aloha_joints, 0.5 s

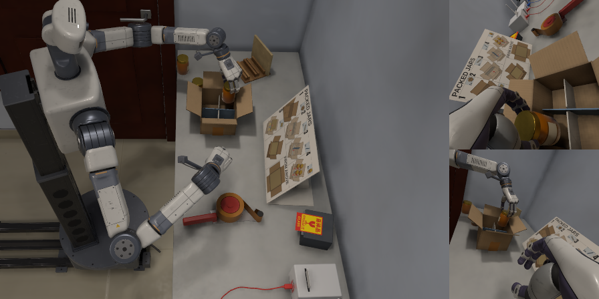R joints -8 54 15 121 91 -61 -16, 448 -284 222, 10 41 -91, 78 53 33, 31, tips 15 24 124, 24 70 126, 6 69 125, -10 41 66, -21 39 59. L joints 66 23 -58 66 82 -69 -51, 672 74 178, 16 3 -99, -16 99 1, 46, tips 16 -14 124, 24 -74 125, 7 -75 125, -10 -43 56, -22 -42 51. Torso joints 748. Base. Camera 53 -1085 1550, 28 51 -81, 92 -39 7
[1.157, 0.393, -1.017, 1.151, 1.434, -1.196, -0.894, 0.48, 0.016, -0.014, 0.124, 0.024, -0.074, 0.125, 0.007, -0.075, 0.125, -0.010, -0.043, 0.056, -0.022, -0.042, 0.051, -0.138, 0.947, 0.268, 2.107, 1.594, -1.070, -0.280, 0.32, 0.015, 0.024, 0.124, 0.024, 0.070, 0.126, 0.006, 0.069, 0.125, -0.010, 0.041, 0.066, -0.021, 0.039, 0.059, 0.748, 0.000, 0.000, 0.000]

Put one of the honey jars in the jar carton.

[1.060, 0.374, -1.031, 1.130, 1.391, -1.104, -0.936, 0.32, 0.017, -0.043, 0.118, 0.023, -0.061, 0.123, 0.006, -0.060, 0.121, -0.010, -0.043, 0.055, -0.022, -0.042, 0.051, -0.140, 0.947, 0.271, 2.108, 1.594, -1.070, -0.281, 0.32, 0.015, 0.024, 0.124, 0.024, 0.070, 0.126, 0.006, 0.069, 0.125, -0.010, 0.041, 0.066, -0.021, 0.039, 0.060, 0.748, 0.000, 0.000, 0.000]
